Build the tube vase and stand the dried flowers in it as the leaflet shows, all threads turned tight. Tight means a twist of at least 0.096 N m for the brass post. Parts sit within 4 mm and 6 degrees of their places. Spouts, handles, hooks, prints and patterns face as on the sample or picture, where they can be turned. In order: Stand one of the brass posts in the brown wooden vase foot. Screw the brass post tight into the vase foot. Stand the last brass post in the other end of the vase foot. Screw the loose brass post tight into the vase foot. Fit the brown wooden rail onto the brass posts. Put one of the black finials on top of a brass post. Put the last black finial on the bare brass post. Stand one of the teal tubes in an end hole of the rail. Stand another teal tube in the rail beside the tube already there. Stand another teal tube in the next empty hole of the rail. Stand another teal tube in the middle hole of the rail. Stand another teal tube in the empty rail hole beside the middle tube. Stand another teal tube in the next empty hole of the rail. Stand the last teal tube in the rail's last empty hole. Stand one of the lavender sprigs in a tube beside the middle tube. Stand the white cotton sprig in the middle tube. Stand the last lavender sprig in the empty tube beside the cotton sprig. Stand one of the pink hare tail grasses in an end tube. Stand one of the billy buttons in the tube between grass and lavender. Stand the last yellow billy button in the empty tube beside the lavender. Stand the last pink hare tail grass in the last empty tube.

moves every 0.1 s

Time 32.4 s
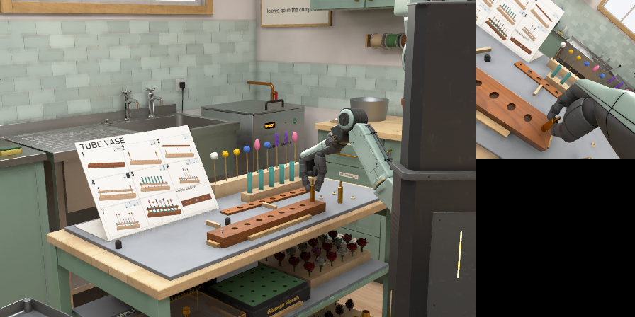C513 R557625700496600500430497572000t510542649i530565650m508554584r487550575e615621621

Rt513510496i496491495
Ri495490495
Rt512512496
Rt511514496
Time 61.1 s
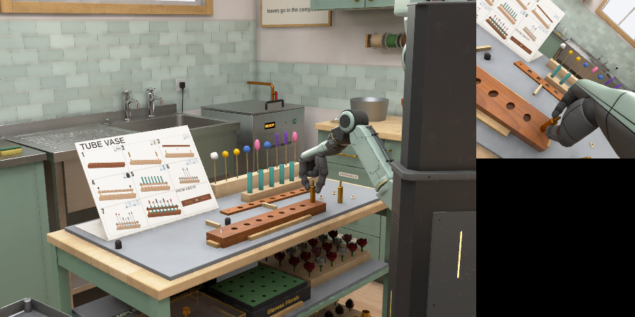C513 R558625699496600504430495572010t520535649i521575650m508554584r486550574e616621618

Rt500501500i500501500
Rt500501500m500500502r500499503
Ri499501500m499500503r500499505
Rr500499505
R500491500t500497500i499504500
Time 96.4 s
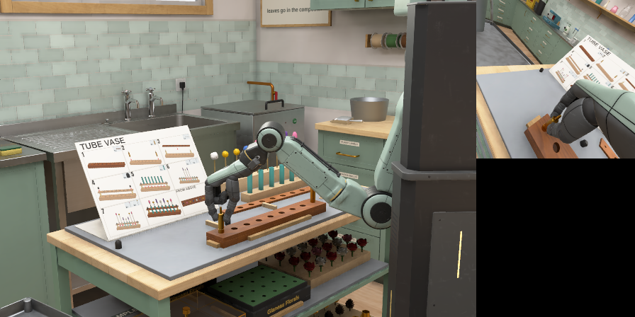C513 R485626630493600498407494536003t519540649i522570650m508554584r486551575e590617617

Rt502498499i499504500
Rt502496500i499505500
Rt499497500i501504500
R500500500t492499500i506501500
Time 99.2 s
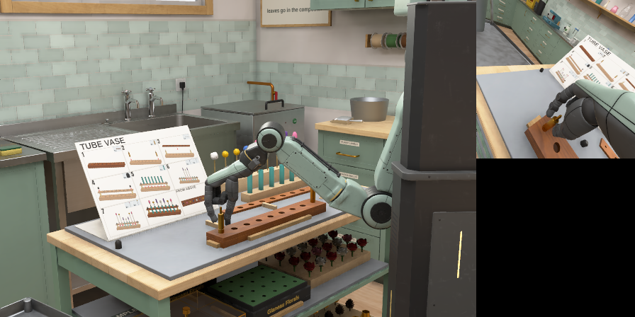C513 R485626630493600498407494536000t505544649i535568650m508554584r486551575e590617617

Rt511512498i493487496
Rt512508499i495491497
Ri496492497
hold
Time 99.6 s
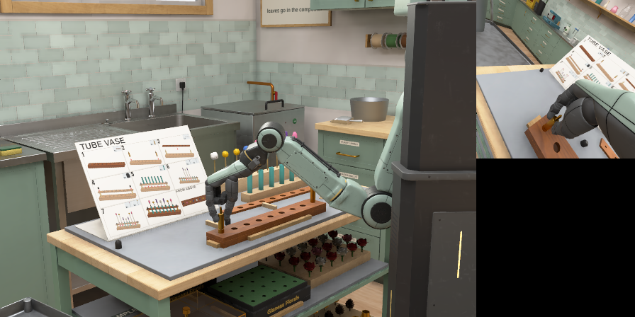C513 R485626630493600498407494536000t508545649i531565650m508554584r486551575e590617617

Rt511508499i497492497
hold
hold
Rt510509498
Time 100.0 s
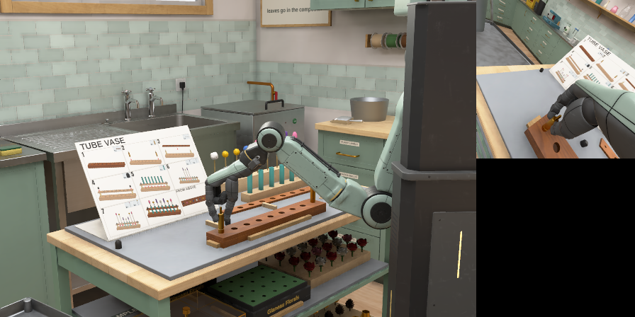C513 R485626630493600498407494536000t510544650i530566651m508554584r486551575e590617617

hold
hold
Rt506513497i498489496
Rt501507498i500495497
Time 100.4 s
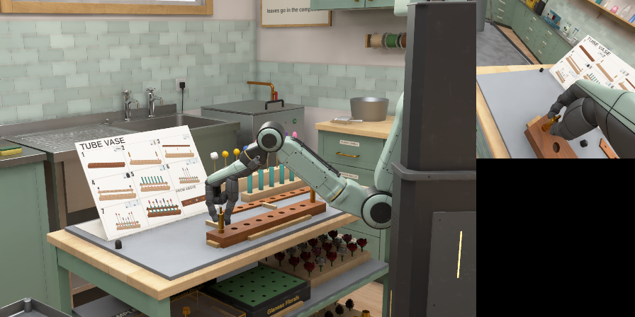C513 R485626630493600498407494536000t512543649i530567651m508554584r486551575e590617617

Rt496501499i503501499
Rt496498500i504503500
Rt499496500i500505500
Rt505494500i495506500
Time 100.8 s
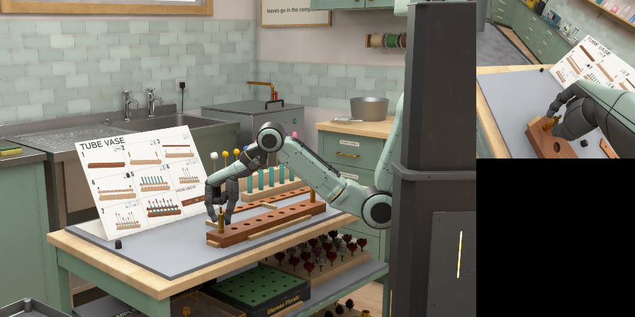C513 R485626630493600498407494536000t507542649i534568650m508554584r486551575e590617617

Rt510494500i490506500
Rt511496500i490504500
Rt499501500i501500500m500500501
Rt502500500i497501500m500499505r500498503
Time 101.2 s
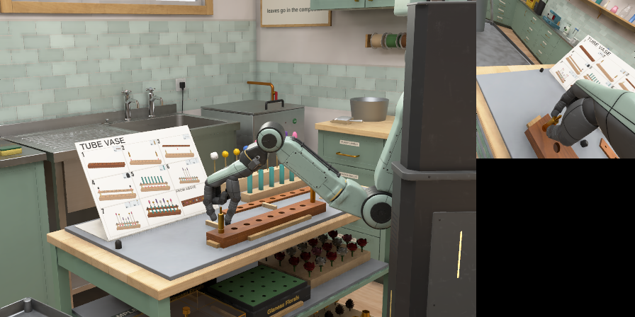C513 R485626630493600498407494536009t517536649i524575650m508554584r486551575e590617617

Rt502500500i497501500m500499505r500498505
Rt505505500i495501500m500499504
Rt502507499i498496500
Ri500496500
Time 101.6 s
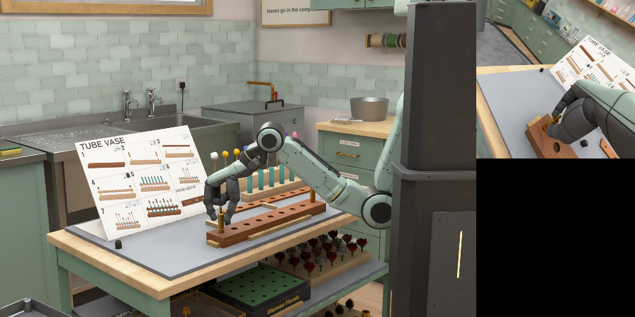C513 R485626630493600498407494536005t519539649i521575650m508552589r487549580e590617617

Rt500501499i500495500
Rt500502500i500499500
Rt501508498i501495498m500500499r500500499
Rt502514496i502490496m500500496r500500496
Rt502517495i502487496
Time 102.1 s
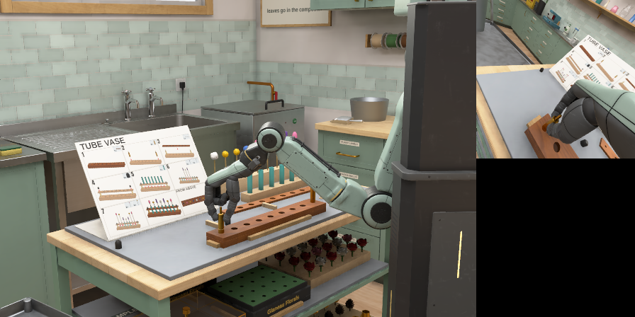C513 R485626630493600498407495536002t519540649i522571650m508553587r487549577e590617617

Rm500500496r500500496
Rm500500496r500500497
Rm500500496r500500497
Rm500500496r500500497
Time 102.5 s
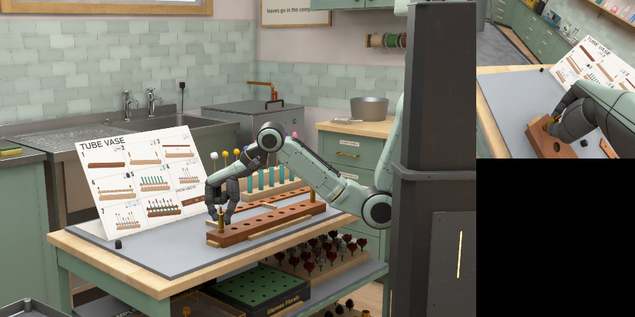C513 R485626630493600498407494536002t519540649i521571650m508553582r487549573e590617617

Rm500500496r500501497
hold
Rm500500497r500501497
hold
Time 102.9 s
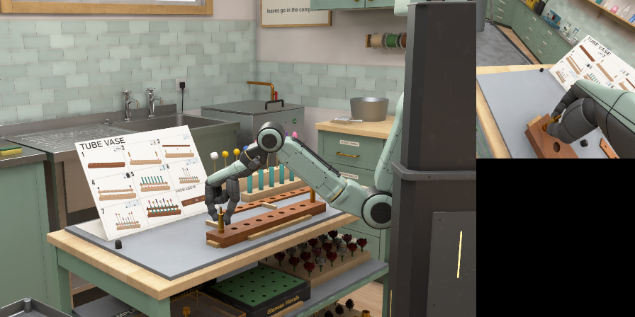C513 R485626630493600498407494536002t519540649i521571650m508553578r487550570e590617617

Rm500501497r500501497
hold
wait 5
Rt501509497i501492497m500500501r500500501
Rt500497500i501503500m500500503r500499502
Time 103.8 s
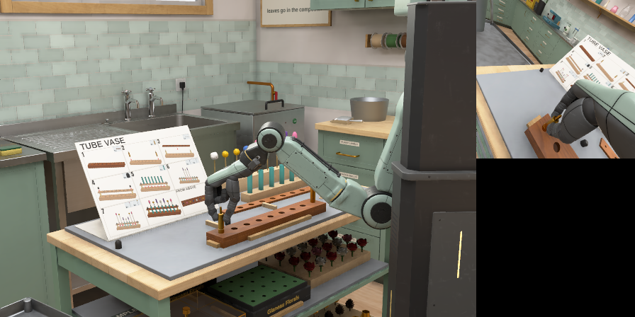C513 R485626630493600498407494536003t519540649i521571650m508554576r486551568e590617617

Rt498495500i501505500r500499503
R500500500t494497500i506503500m500500503r500499503
Rt489502500i510499500m500500503r500500503
Rt488507500i512494500
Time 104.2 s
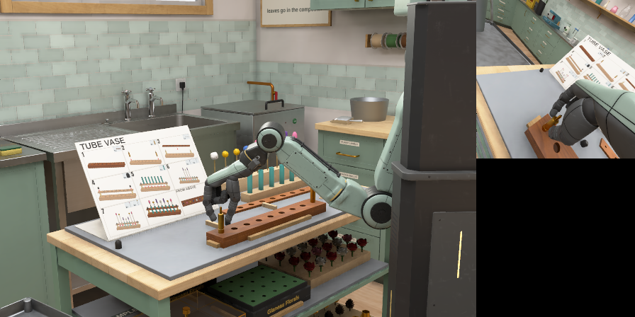C513 R485626630493600498407494536008t513537649i527574650m508554580r487550571e590617617

Rt491508500i508493500m500500502r500500502
Rt499509500i501491499
Rt508512499i496488497m500500502
Rt512514498i493486496r500500501
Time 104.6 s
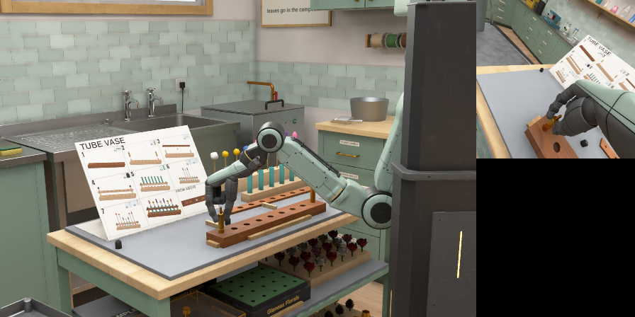C513 R485626630493600498407494536000t507546649i533564649m508554582r487550573e590617617

Rt513508499i495491497
hold
Rt513508498i496492496r500500501
Rt514510497
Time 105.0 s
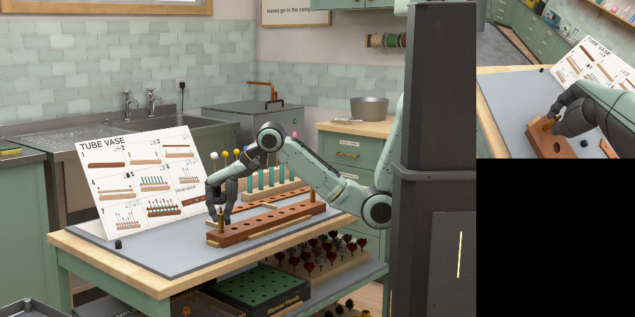C513 R485626630493600498407494536000t509544649i530566650m508554583r487550574e590617617

Ri495490495
Rt514512496m500500501
Rt513514495i496488495
hold
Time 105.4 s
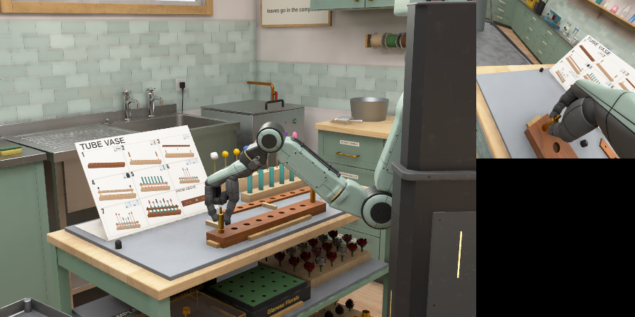C513 R485626630493600498407494536001t515541649i525569650m508554584r486550575e590617617

hold
Rt504500500i498502500
Rt503497500i498505500
Rt502496500i498506500
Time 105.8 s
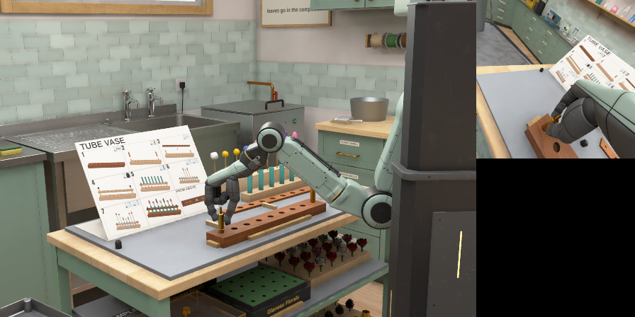C513 R485626630493600498407494536006t520538650i521573650m508554584r486550575e590617617

Rt497497500i502503500
Rt491501500i509500500
Rt487505500i513495500
Rt488508500i512493500
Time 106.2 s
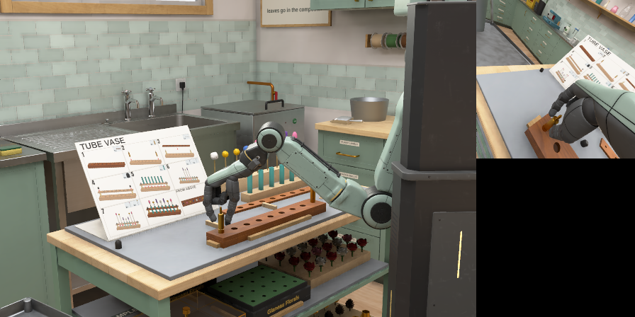C513 R485626630493600498407494536005t509539650i532572650m508554584r486550575e590617617

Rt495509499i505492499
Rt504511499i498489498
Rt511514498i493486496
Rt513508499i494490497
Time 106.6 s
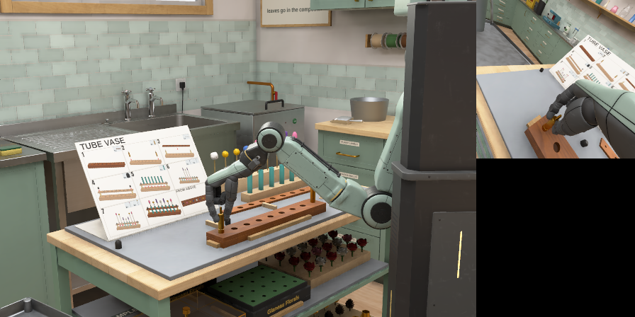C513 R485626630493600498407494536000t508546649i532564650m508554584r486550575e590617617

Rt513508499
Rt513508498i496492496
Ri496491496
Rt513511496i495491495
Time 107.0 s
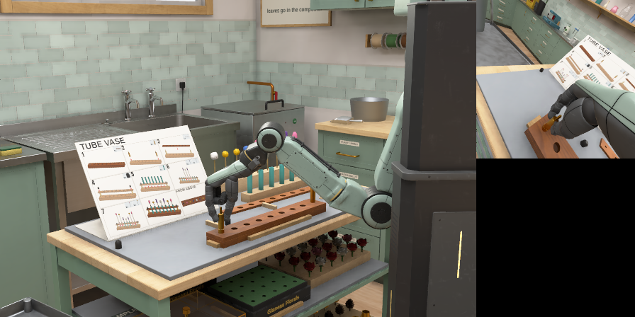C513 R485626630493600498407494536000t510543649i529567650m508554584r486550575e590617617

Rt513512496
Rt513513495i496489495
Rt512515495i497487495
Rt510516495
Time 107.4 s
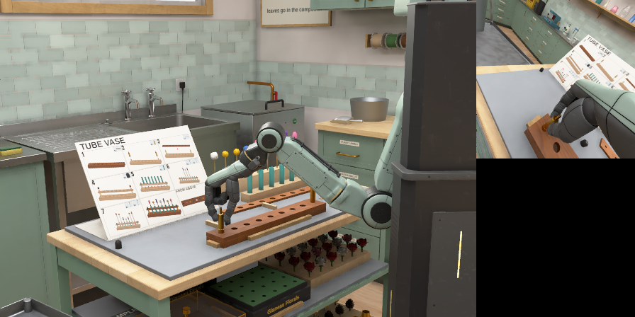C513 R485626630493600498407494536003t518540649i522570650m508554584r486550575e590617617

Rt503500499i498501500
Rt502498499i499504500
Rt502496499i499506500
Rt500497500i501504500
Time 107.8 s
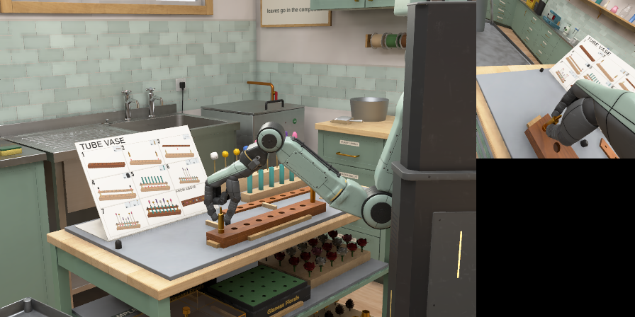C513 R485626630493600498407494536008t520537648i521574650m508554584r486550575e590617617

Rt493499500i506501500
Rt487504500i511497500
Rt486508500i513493500
Rt491509500i508492500
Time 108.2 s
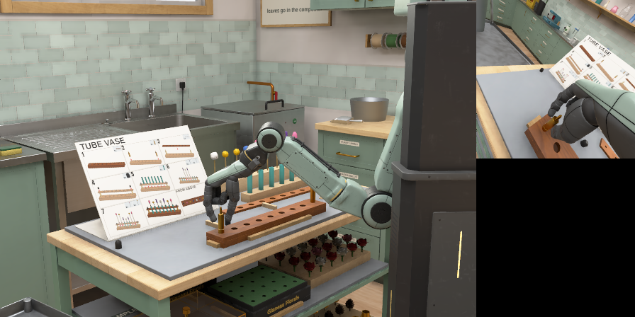C513 R485626630493600498407494536002t506541649i534571650m508554584r486550575e590617617

Rt501510500i501490499
Rt509512499i495487497
Rt512513498i493486495
Rt513508499i495492497
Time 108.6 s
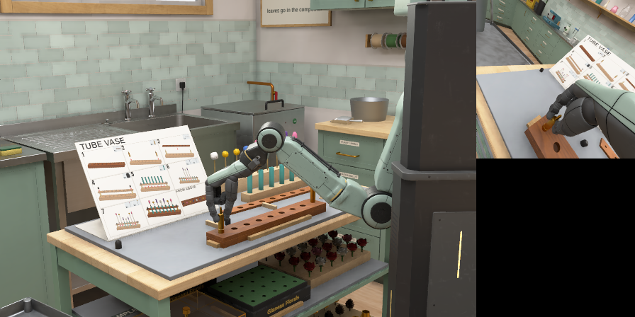C513 R485626630493600498407494536000t507547649i532564650m508554584r486550575e590617617

hold
Rt513508498i496492496
Rt514510497i496491495
Rt514511496i495490495
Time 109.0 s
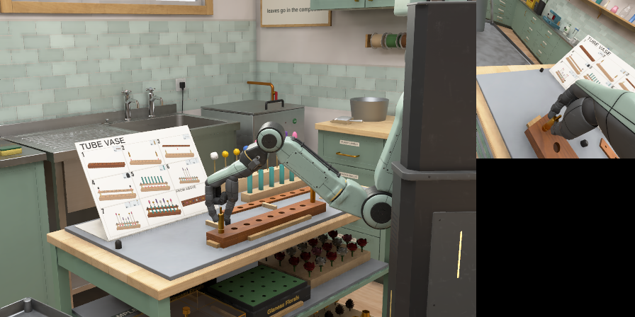C513 R485626630493600498407494536000t510544649i529567650m508554584r486550575e590617617

Rt514512496
Ri496488495
Rt512515495
hold
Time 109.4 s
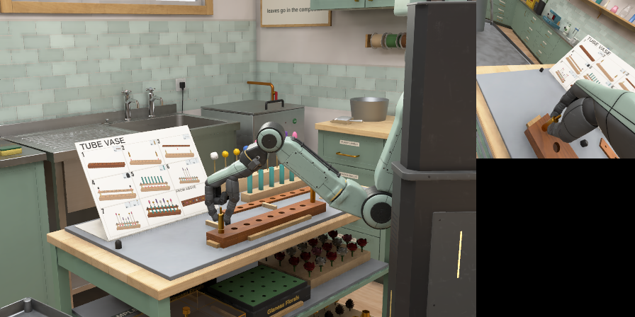C513 R485626630493600498407494536002t517540649i523570650m508554584r486550575e590617617

Rt503499499i498502500
Rt502496500i498505500
Ri499505500
Rt497498500i504503500
